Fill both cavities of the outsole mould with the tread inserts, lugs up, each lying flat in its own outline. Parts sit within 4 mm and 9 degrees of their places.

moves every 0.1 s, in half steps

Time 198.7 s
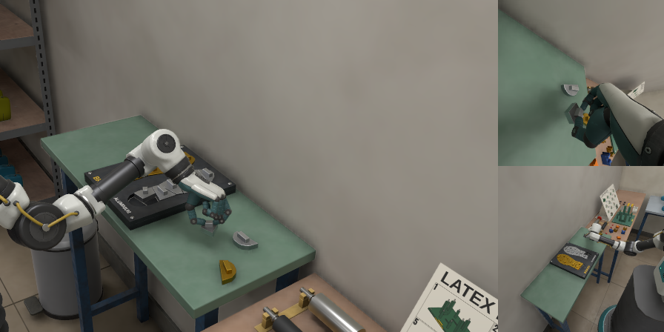C530 R488694509510594466599493510006t518531607i518561608m507543564r490541557l478541552e401673474

R467494527501440502500
R465496528500436500500
R464496531500434500500t500507496m500501499r499501499l500501499
R464496531501432502500
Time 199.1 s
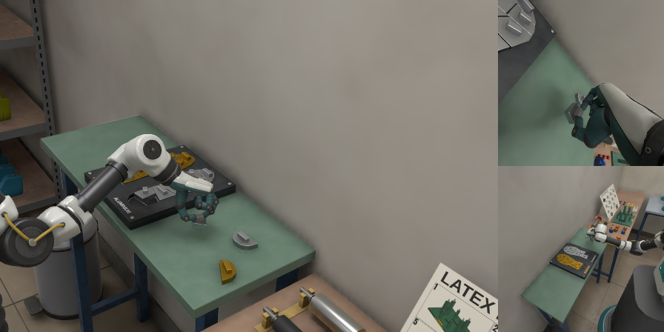C530 R482694515523594473586494551007t518531607i518561608m507545563r490542556l478542551e398675463

R463494532501432502500
R463492532503432501500
R464490534503434501500
R465490533501434502500
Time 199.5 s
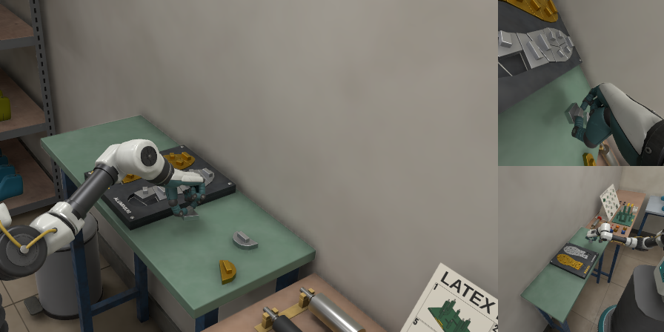C530 R476693522532594486554494584007t518531607i518561608m507545562r490542556l478542551e400671450

R465492533501434502500
R463492532501434502500
R463492532501434502500
R463492532501432502500
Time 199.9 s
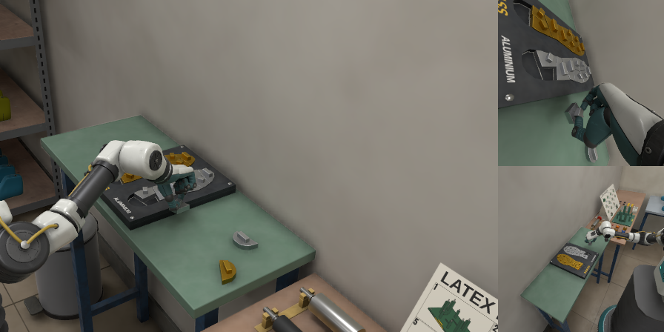C530 R469692529534594501512495599007t518531607i518561608m507545562r490542556l478542551e404664442

R464490531501432502500
R465490533501434502500
R465494533501434502500
R463496532501434502500
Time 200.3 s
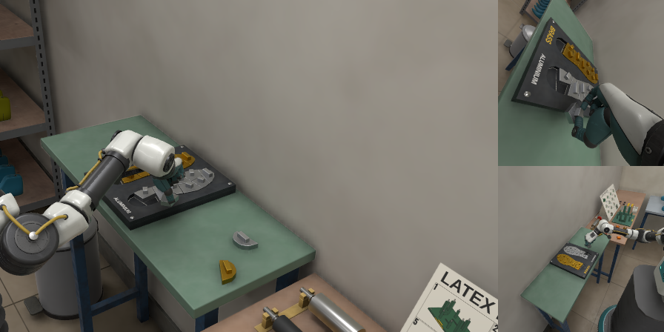C530 R463692535531594514473494596007t518531607i518561608m507545562r490542556l478542551e409660444

R463496532500432500500
R463496532500432500500
R463496532500434500500t499507496r500501500
R464500529498436501500
